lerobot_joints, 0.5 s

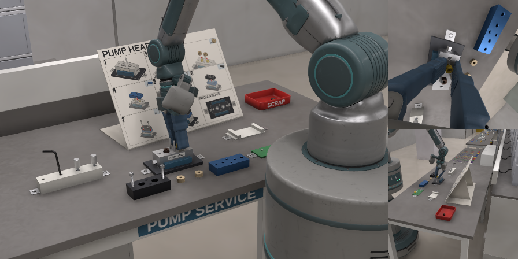R joints -26 47 103 6 46 -80, 457 228 59, -28 -5 -96, -94 -19 28, 14. Torso joints 253. Base. Camera -852 577 675, 88 -26 -39, -29 -95 -3
{"j1.pos": -25.9, "j2.pos": 47.5, "j3.pos": 102.5, "j4.pos": 6.0, "j5.pos": 45.8, "j6.pos": -80.4, "grip.pos": 16, "t1.pos": 252.5, "forward.pos": 0.0, "left.pos": 0.0, "turn_left.pos": 0.0}

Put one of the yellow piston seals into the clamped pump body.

{"j1.pos": -26.0, "j2.pos": 47.8, "j3.pos": 102.3, "j4.pos": 5.9, "j5.pos": 45.6, "j6.pos": -80.3, "grip.pos": 27, "t1.pos": 252.5, "forward.pos": 0.1, "left.pos": 0.0, "turn_left.pos": 0.0}
